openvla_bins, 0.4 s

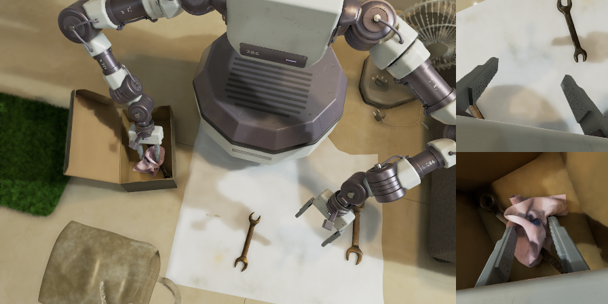R -288 22 1288, -3 74 67, -100 -8 4, 50. L 262 236 1083, -37 62 69, -63 -71 30, 104. Camera 1233, 0 -39 -92

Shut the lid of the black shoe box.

127 106 73 128 129 127 130 128 128 128 128 128 128 255
